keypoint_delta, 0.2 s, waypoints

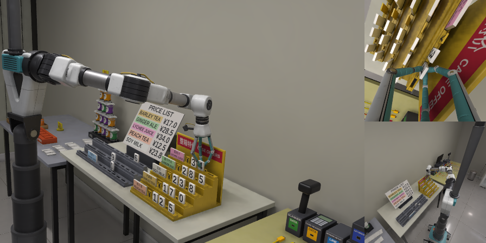R 127 598 1620, 7 100 5, 77 -9 63, 3, tips 0 -14 199, 4 3 199, -4 2 199. Base. Camera 774, 1 24 97, 100 -6 0

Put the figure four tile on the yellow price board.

R500501500504499503497500497t500502499i497498499m504498499 B500500500
